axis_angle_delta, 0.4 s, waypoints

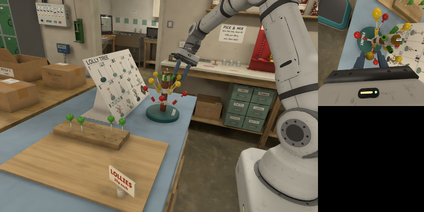R 460 -390 193, 22 36 -90, 85 38 36, 37. Base. Camera 322 466 421, 23 -88 -42, -95 -29 8

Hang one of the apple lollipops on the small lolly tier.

position: -0.1 1.4 4.7; rotation: -0.35 -0.08 0.93 4.7
base: 0.0 0.0 0.0
